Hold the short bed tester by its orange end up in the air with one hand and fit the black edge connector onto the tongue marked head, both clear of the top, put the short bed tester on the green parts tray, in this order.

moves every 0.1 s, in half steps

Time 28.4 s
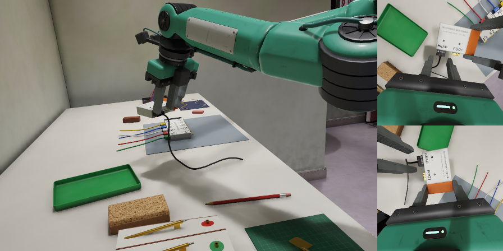C517 R481548453466590471424492564060e568512530 L481544431471592528566498575034e555515345

R484506473500510502500 L557456447498500500500
R468514451498518502500 L572460430496500500500
R452522428496526502500 L585468417494498501500
R439530410494534501500 L588476413494498501500
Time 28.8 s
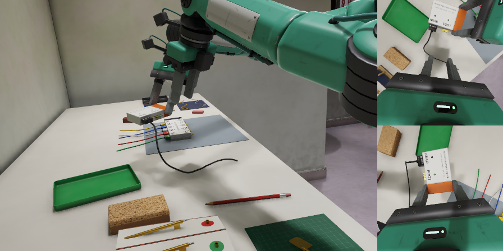C517 R475551444462589474432492573060e562514522 L495536418470592526565500576034e556516327

R432534400494538501500 L588480415494498499500
R429536398494540501500 L574484430494498497500e516514435
R429534396494540501500 L554486450
R432536404494538501500 L533492471496500500500
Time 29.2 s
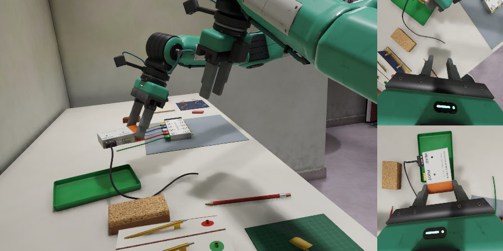C517 R460559423457588482455496589060e550518498 L509533404469593522564503576034e559519313

R437540416494534501500
R449546443494526501500 L506498497
R464554477496518500500 L504498500500500498500
R475556506498512502500
